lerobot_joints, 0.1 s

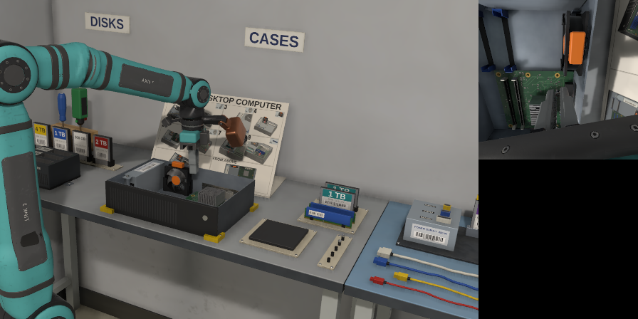R joints 36 -8 114 -3 72 62, 466 -310 898, -1 -5 -100, 99 -13 0, 8. Base. Camera -974 -510 1430, 94 5 -32, 6 -100 5
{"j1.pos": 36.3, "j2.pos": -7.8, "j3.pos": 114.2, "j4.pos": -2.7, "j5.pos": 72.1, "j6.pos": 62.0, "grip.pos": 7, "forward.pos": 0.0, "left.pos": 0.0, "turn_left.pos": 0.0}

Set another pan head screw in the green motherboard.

{"j1.pos": 36.3, "j2.pos": -6.9, "j3.pos": 117.7, "j4.pos": -2.8, "j5.pos": 67.6, "j6.pos": 62.2, "grip.pos": 0, "forward.pos": 0.0, "left.pos": 0.1, "turn_left.pos": 0.0}
